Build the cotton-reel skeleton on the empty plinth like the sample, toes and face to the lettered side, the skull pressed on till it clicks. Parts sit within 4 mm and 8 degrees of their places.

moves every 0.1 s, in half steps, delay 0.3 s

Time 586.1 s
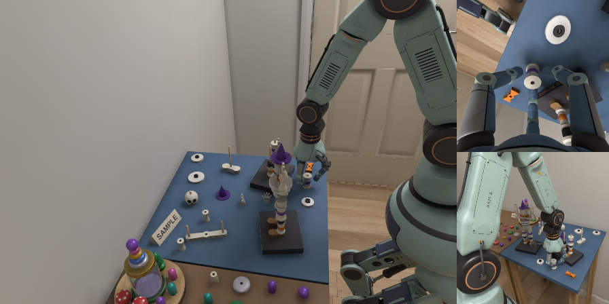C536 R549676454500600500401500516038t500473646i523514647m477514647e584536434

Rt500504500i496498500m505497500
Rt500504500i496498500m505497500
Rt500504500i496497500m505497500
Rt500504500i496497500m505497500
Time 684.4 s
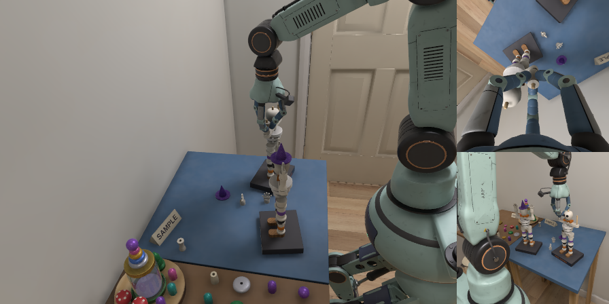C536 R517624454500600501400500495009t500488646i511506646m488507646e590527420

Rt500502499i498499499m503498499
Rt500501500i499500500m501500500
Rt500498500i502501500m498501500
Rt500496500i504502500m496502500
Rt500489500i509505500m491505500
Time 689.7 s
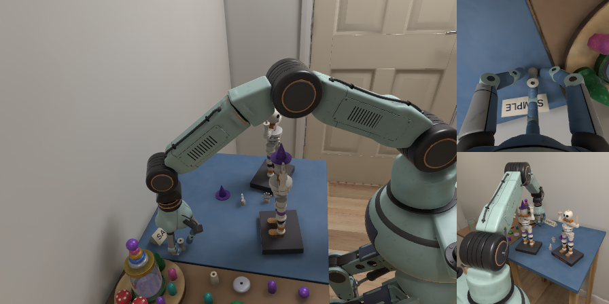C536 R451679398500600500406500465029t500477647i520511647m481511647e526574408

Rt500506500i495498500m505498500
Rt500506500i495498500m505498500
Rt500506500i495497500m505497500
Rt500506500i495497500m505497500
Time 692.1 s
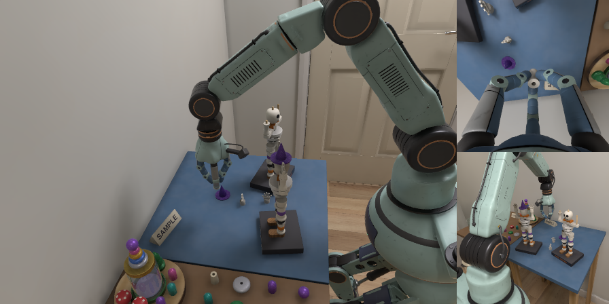C536 R482645429500600501421500439009t500489647i512507647m489506646e557540422

R559434564502484498500
R559434564502484498500
R559432564502482498500
R559434564502482498500
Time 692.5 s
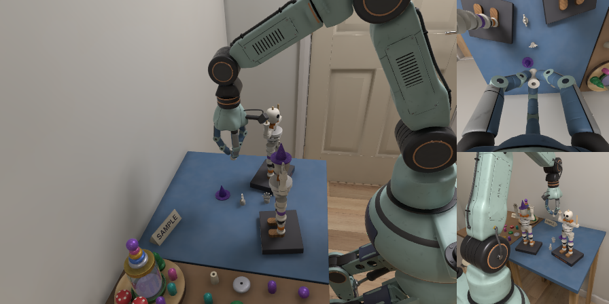C536 R495631443500600501429501429009t500489647i512507647m489507647e572532424

R559434564502484498500
R559432564502484498500
R559434564502484498500
R559436564500484498500
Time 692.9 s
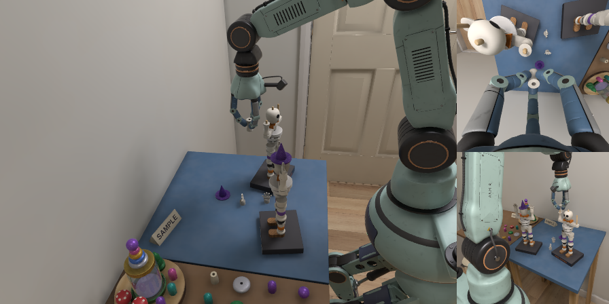C536 R508616457500600502439501421009t500489647i512507647m489507647e584528422

R552450558500484498500
R546468552502486498500
R534506539502490498500
R521536523502494498500
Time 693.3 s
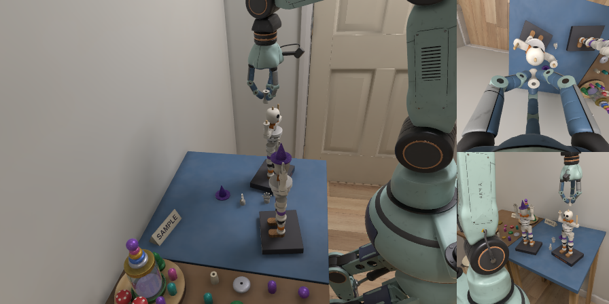C536 R521603470500600501449501414009t500489647i512507647m489507647e591526420

R510542512
R502532504
R500516500500500500500
hold
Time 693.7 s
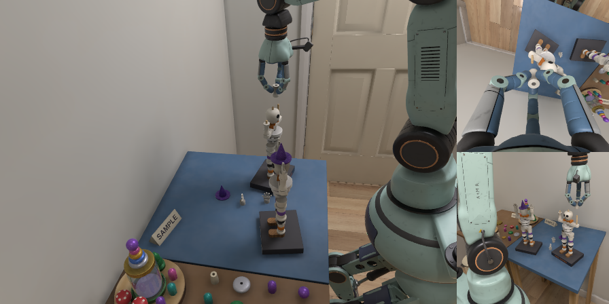C536 R526607476501600502454502411009t500489647i512507647m489507647e591526420

R500500500
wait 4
R506504502498500498500
R510510502498500494500
R508514502
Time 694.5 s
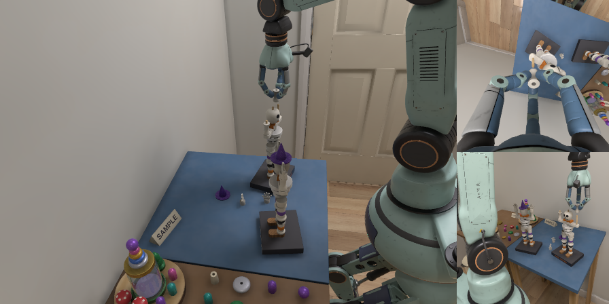C536 R526609476501600502454502411009t500489647i512507647m489507647e591526420

R504516502
R502516502
R500518500
R500530500
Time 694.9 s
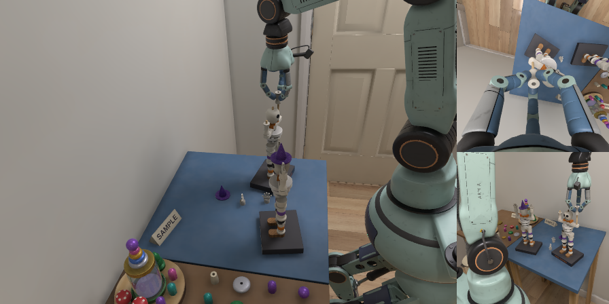C536 R528612476504600501454503411009t500489647i512507647m489507647e590527421

R500542502
R500542502i494495496
R500532500
R500520500
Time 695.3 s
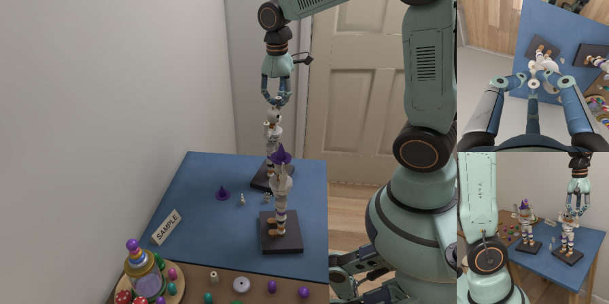C536 R528619476504600501454503411009t500489647i512507647m489507647e588527423

R500512500
hold
hold
hold
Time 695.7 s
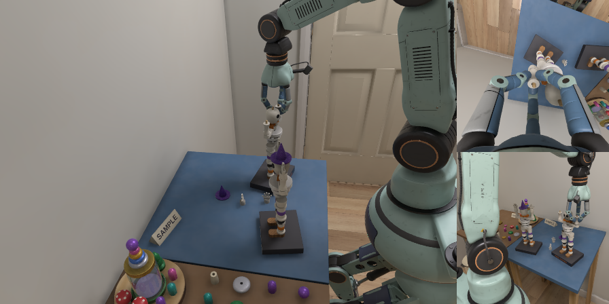C536 R528624476504600501454503411009t500489647i512507647m489507647e587528424

Rt500502499i497498498m502499499
Rt500499500i499500500m501500500
Rt500498500i502501500m498501500
Rt500496500i504502500m496502500
Rt500489500i509505500m491505500
Rt500490500i507504500m493504500
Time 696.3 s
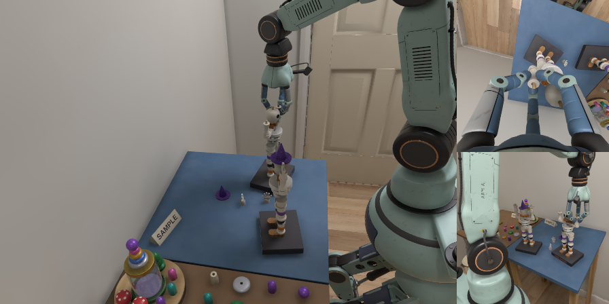C536 R528624476504600501454503411011t500487647i513507647m488507647e587528424

Rt500494500i504503500
Ri501501500
hold
hold
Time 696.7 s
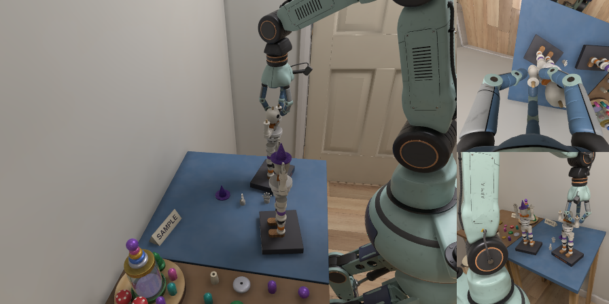C536 R528624476504600501454503411028t500478647i520511647m481511647e587528424

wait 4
R500484500
R500464500
R500438500
R496422500t500495500i504502500m495502500
R484434501498506498500
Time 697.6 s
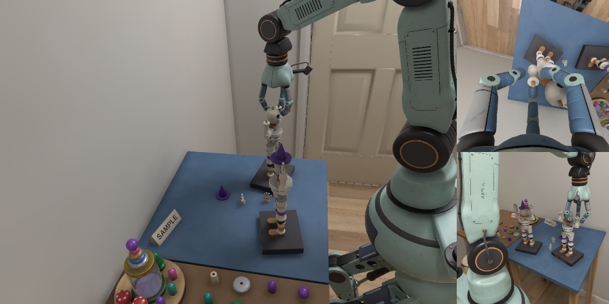C536 R528621476504600501454503411030t500477647i520512647m480512647e588527423

R468462499498512498500m496502500
R444504500500518500500i502501500
R428540501500524502500
R418560499500528502500
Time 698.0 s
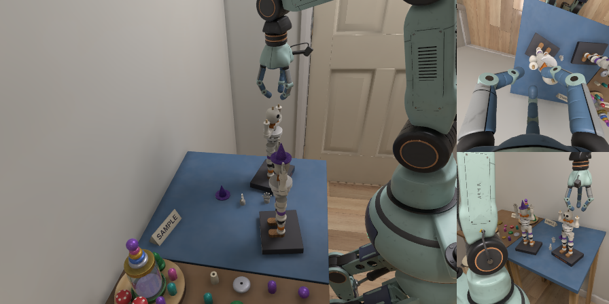C536 R526607476504600501451502413037t500473647i523513647m477513647e588527423

R418566497500530502500
R422572491500532502500
R427576483500534502500
R439580468500534502500
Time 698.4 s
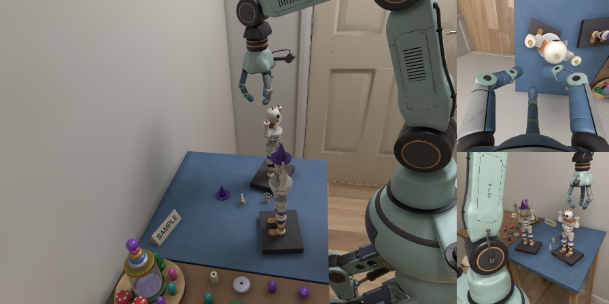C536 R510616476504600500436503423039t500472647i524514647m476514647e575532430

R450584454500536504500
R470582439502536504500
R487578428502534502500
R501572422500532502500
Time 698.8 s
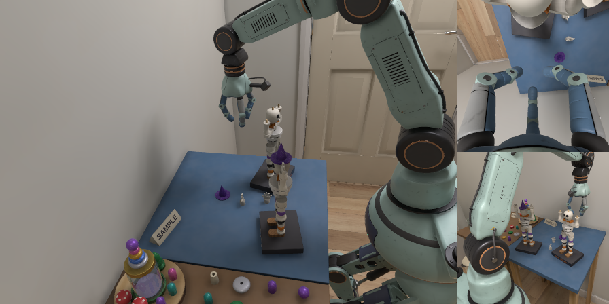C536 R495633472503600500419502442039t500472647i524514647m476514647e563538434

R509568420498530502500
R515566419500530502500
R515566421500528502500
R513566433498522502500
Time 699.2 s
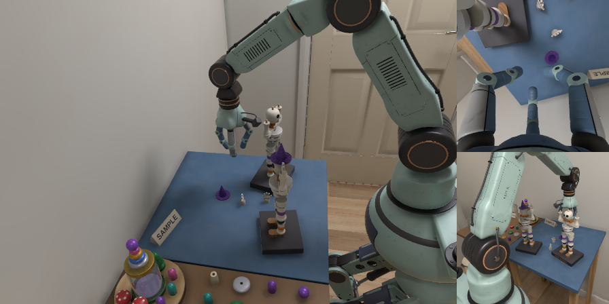C536 R492650456502600500407502464039t500472647i524514647m476514647e559540430

R510564452498518502500
R505550474
R502532492500504500500
R500514498
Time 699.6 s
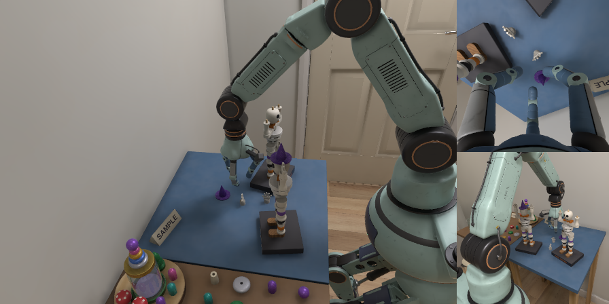C536 R495664440501600500402501482039t500472647i524514647m476514647e555542427

R500504500
R500500500
hold
hold
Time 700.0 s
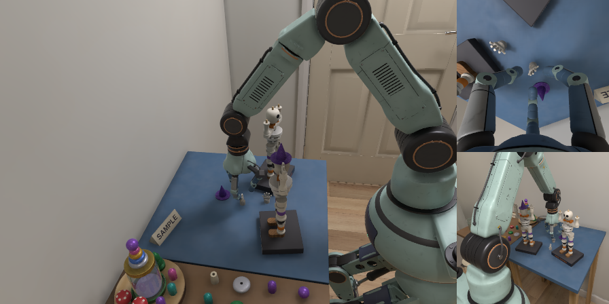C536 R495670438501600500401501486039t500472647i524514647m476514647e553544427

R498516502500498500500
R498532504500496500500
R498546502
R500550500
R500540500
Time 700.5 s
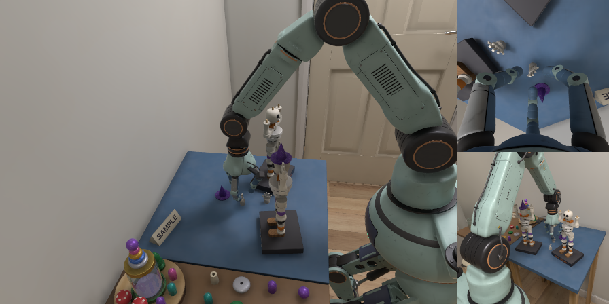C536 R495674438501600500401501484039t500472647i524514647m476514647e551545427

R500524500
R500510500
hold
Rt500506500i495497500m505498500
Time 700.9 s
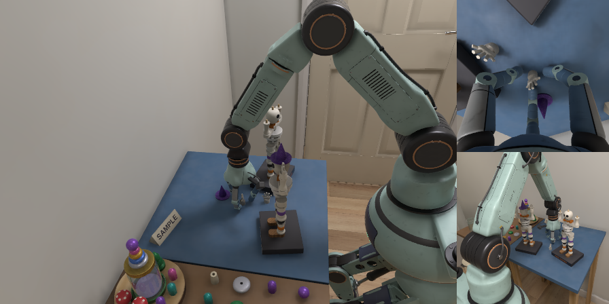C536 R495682438501600500401501484039t500472647i524514647m476514647e546550428

hold
Rt500506500
Rt500506500i495497500m504497500
Rt500506500i495497500m504497500
Rt500506499i495497500m504497500
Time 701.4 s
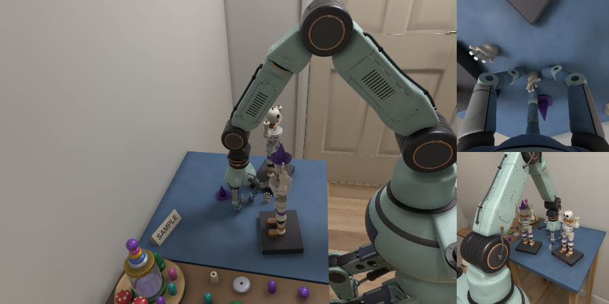C536 R495682438501600500401501484031t500477647i521512647m479512647e546550428

Rt500506500i495497500m505497500
Rt500506500i495497500m505497500
Rt500505500i495498500m505498500
Rt500502499i498499499m502499499
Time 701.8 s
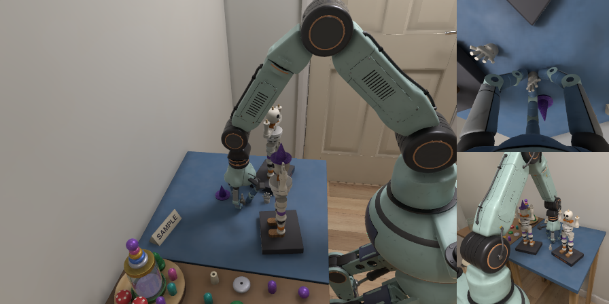C536 R495682438501600500401501484020t500483647i516509647m483509647e546550428

Rt500504497i494497496m506497496
Rt500505497i493496496m507496496
Ri494497497
Rm505497497
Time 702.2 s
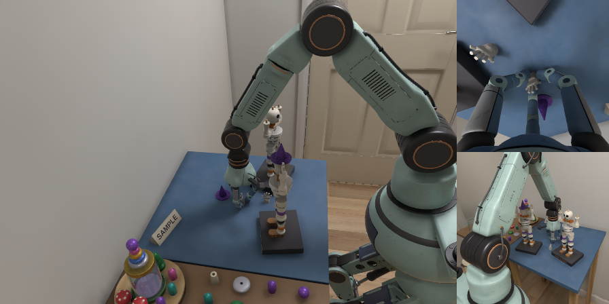C536 R495682438500600500401500484015t500486647i513508647m485508647e546550428

hold
hold
R500484500
R500464500
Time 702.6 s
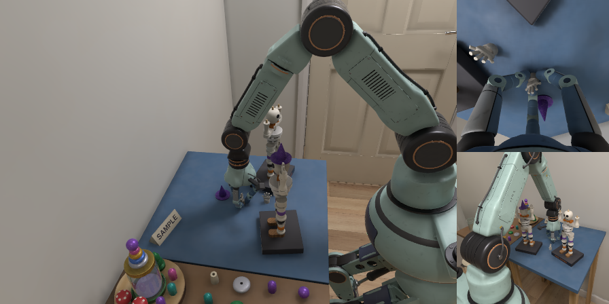C536 R495682438501600500401501484013t500486646i513507646m486508646e546550428

R500436500
R500410500
R500398500
R500394500
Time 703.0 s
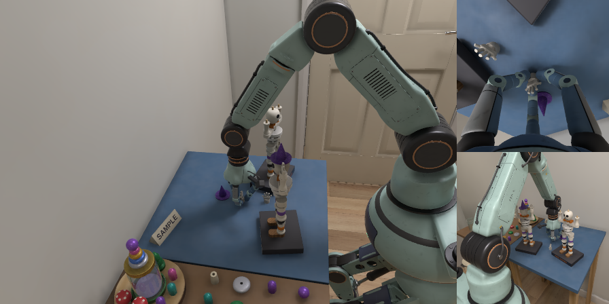C536 R495677438501600500401501484013t500487646i513507646m486508646e550546427

R500392500
R502392502
R508394508500504500500
R517398515500508500500
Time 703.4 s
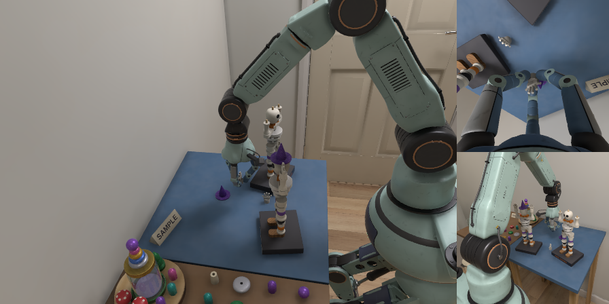C536 R495654438500600500401500484013t500487646i513507646m486508646e563537425

R527402525500514498500
R537406533500520498500
R548418542500526498500
R556434550500530498500
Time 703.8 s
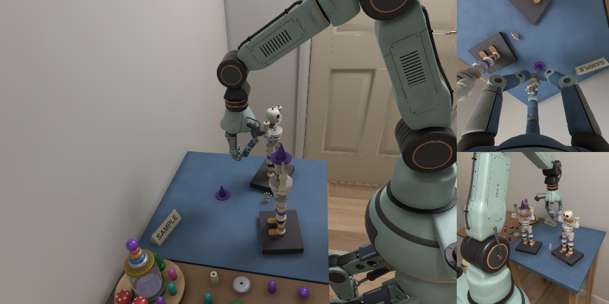C536 R498631441500600500401500488013t500487646i513507646m486508646e576531423

R556458552500530498500
R550482546502526498500
R537496533502518498500
R523500519502512500500
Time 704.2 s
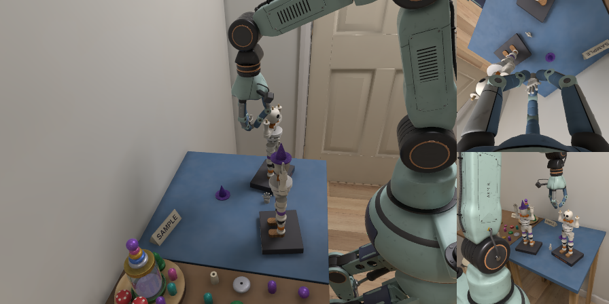C536 R509615450500600500400500509013t500487646i513507646m486508646e587527421

R510500508500506500500
R502502502500502498500
hold
hold
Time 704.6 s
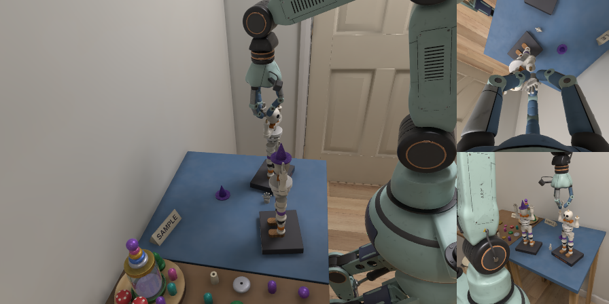C536 R516614456500600500402500521013t500487646i513507646m486508646e591526420

hold
hold
Ri495496497m506497498
hold
